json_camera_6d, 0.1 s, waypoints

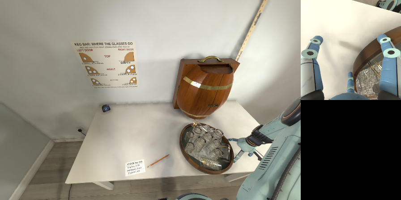R 607 363 712, 0 73 68, -96 -18 20, 142, tips 0 -82 147, 71 36 147, -72 40 146. Base. Head -3 43. Camera 784, 0 -73 -68
{"arm": {"position": [0.607, 0.363, 0.712], "rotation": [-0.268, 0.660, -0.702, -0.963, -0.183, 0.197], "gripper": 0.142, "thumb": [0.000, -0.082, 0.147], "index": [0.071, 0.036, 0.147], "middle": [-0.072, 0.040, 0.146]}, "base": [0.000, 0.000, 0.000], "head": [-0.050, 0.749]}

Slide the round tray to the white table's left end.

{"arm": {"position": [0.538, 0.374, 0.702], "rotation": [-0.414, 0.621, -0.666, -0.910, -0.280, 0.304], "gripper": 0.142, "thumb": [0.000, -0.082, 0.147], "index": [0.073, 0.051, 0.143], "middle": [-0.070, 0.046, 0.146]}, "base": [0.000, 0.000, 0.000], "head": [-0.053, 0.752]}
